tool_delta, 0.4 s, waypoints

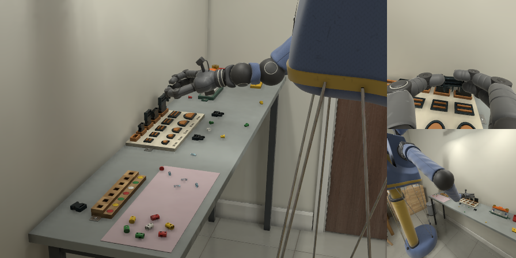R -78 590 1980, -91 27 31, 27 -15 95, 27, tips 0 -26 160, 15 13 154, -15 34 163. Base. Camera 722, 0 35 94, 100 -1 0

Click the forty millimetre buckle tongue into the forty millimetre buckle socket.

R493476543500513506485t500516491i500500500m500474487 B500500500
